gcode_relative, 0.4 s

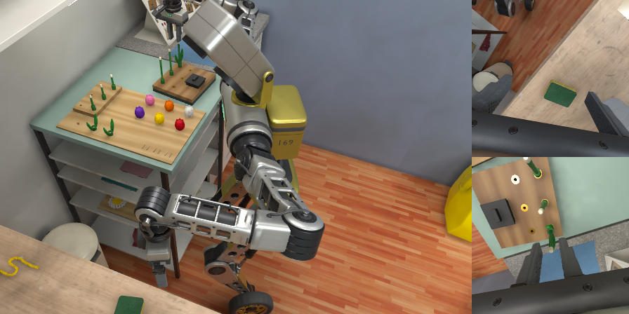R 257 -568 184, 0 0 -100, 84 -55 0, 26. L 291 431 210, 0 0 -100, 0 100 0, 110. Base. Camera 211 889 1056, -11 -67 -74, -99 11 5

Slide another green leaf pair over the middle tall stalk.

T1 G91 G1 X62.0 Y67.6 Z8.4 A-0.1 B0.0 C1.2 S26.3
